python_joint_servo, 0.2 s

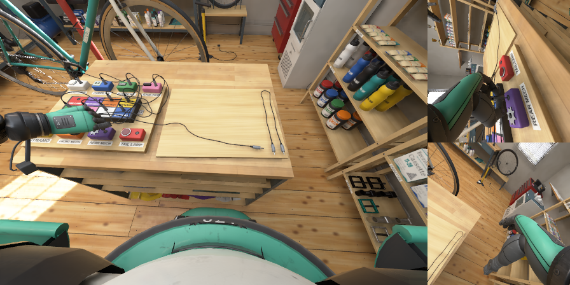R joints 108 50 -59 80 -108 98 -155, 573 -300 426, 0 0 -100, 100 0 0, 96, tips 15 -12 123, 21 106 124, 4 106 125, -13 107 122, -28 104 102. L joints 91 109 -107 115 136 -32 -118, 407 413 66, 58 9 -81, -26 96 -8, 1, tips 18 -35 106, 19 -57 108, 7 -45 62, -10 -43 56, -22 -42 51. Torso joints 252. Base. Head 3 53. Camera 122 4 468, 51 3 -86, 5 -100 -1
right.servo_j([1.887, 0.868, -1.024, 1.405, -1.886, 1.711, -2.707])
right.gripper.move(0.096)
right.move_thumb(0.015, -0.012, 0.123)
right.move_index(0.021, 0.106, 0.124)
right.move_middle(0.004, 0.106, 0.125)
right.move_ring(-0.013, 0.107, 0.122)
right.move_little(-0.028, 0.104, 0.102)
left.servo_j([1.583, 1.904, -1.872, 2.000, 2.380, -0.561, -2.054])
left.gripper.move(0.001)
left.move_thumb(0.018, -0.035, 0.106)
left.move_index(0.019, -0.057, 0.108)
left.move_middle(0.007, -0.045, 0.062)
left.move_ring(-0.010, -0.043, 0.056)
left.move_little(-0.022, -0.042, 0.051)
torso.move(0.252)
base.move(0.000, 0.000, 0.000)
head.move(0.051, 0.920)

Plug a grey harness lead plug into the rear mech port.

left.servo_j([1.566, 1.904, -1.859, 2.004, 2.361, -0.569, -2.024])
left.gripper.move(0.000)
left.move_thumb(0.018, -0.040, 0.104)
left.move_index(0.019, -0.050, 0.105)
left.move_middle(0.007, -0.045, 0.063)
left.move_ring(-0.010, -0.043, 0.055)
left.move_little(-0.021, -0.042, 0.051)
